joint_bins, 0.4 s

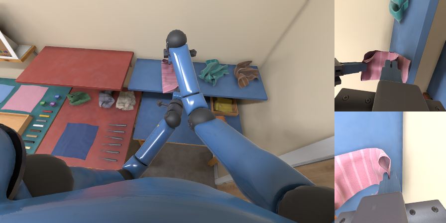R joints -25 48 74 -7 -90 -78, 730 52 1243, 54 10 -84, 82 15 55, 3. L joints -33 3 105 -46 -36 -46, 608 -13 1172, 98 -13 -15, -15 2 -99, 2. Torso joints 844. Base. Camera 98 8 1754, 51 6 -86, 11 -99 0

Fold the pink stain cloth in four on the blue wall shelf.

128 128 128 128 128 128 1 124 132 123 130 118 128 0 128 128 128 128
